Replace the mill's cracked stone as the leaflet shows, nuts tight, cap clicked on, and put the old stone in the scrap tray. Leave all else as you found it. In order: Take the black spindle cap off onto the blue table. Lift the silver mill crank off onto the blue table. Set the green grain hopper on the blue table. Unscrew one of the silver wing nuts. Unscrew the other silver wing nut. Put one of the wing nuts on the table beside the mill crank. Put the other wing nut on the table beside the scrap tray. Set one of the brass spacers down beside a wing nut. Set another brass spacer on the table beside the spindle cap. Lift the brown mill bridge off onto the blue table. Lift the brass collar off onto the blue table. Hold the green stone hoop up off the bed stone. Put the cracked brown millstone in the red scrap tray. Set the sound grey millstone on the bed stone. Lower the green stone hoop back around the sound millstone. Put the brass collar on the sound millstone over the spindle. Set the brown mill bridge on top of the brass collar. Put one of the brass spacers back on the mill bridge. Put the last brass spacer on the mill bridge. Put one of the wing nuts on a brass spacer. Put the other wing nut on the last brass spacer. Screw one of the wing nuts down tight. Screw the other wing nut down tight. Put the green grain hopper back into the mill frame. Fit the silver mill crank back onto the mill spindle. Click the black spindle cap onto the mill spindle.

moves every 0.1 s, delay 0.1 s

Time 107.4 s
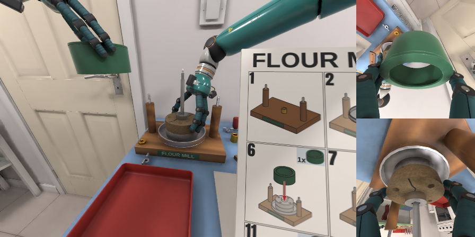C524 R506540338459588475552500415107t500436645i512561647m488561647e578465302 L450492337538587532435501576126t500573645i512431647m488430647e396446250 E486524

Rt500503500i500496500m500496500
Rt500503500i500496500m500496500
Rt500499500i500495500m500500499
Rt500506502m500496501
Rt500522502i500485501m500484501
Rt500537500i500474501m500472501 Lt500462506i500531504m500538504
Rt500540497i500469500m500469500
Rt500541496i500467499m500467499
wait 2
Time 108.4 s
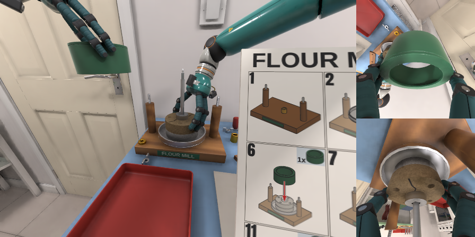C524 R506540338459588475552500415100t500440646i512557647m488558647e579465302 L450492337538587532435501576126t500573645i512431647m488430647e396446250 E486524

R500497500
R500493500
R499484500
R499474500500500501500
R499468500e503481497
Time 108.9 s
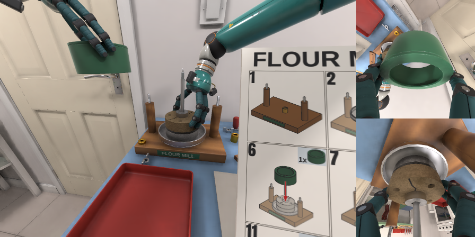C524 R505535338459588475552500415100t500440646i512557647m488558647e579462301 L450492336538587532435501576126t500573645i512431647m488430647e396446250 E486524

R501466500e502480497
R501465500
R500465500
R500467500
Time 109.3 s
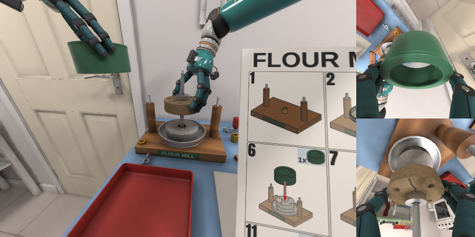C524 R506521338459587475552500415100t500440646i512557647m488558647e580454300 L450492337538587532435501576126t500573645i512431647m488430647e396446250 E486524

R500467500
R500467500
R500467499
R500466499
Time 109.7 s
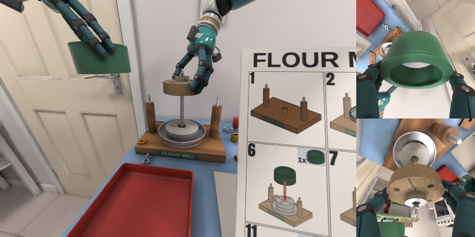C524 R505508338459587475552500415100t500440646i512557647m488558647e581448299 L450492337538587532435501576126t500573645i512431647m488430647e396446250 E486524

R500467500
R500471500
R500476499
R500482500 Li500530504m500539504
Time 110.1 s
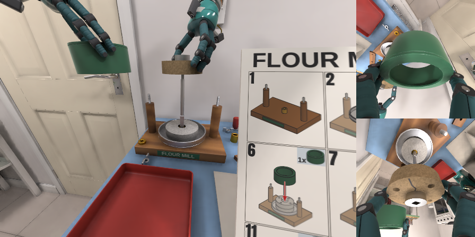C524 R505496338459587474552500415100t500440646i512557647m488558647e580444297 L450492337538587532435501576126t500573645i512431647m488430647e396446250 E486524

R500487500
hold
hold
hold
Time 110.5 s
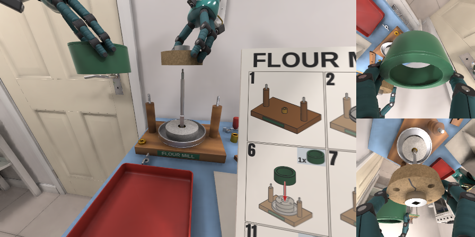C524 R505493338459587474552500415100t500440646i512557647m488558647e580442297 L450492337538587532435501576126t500573645i512431647m488430647e396446250 E486524

hold
hold
R500493498499498500500 L498501494
R499489496499495500500 L495504486
R495487488500491500500e494492498 L490508475
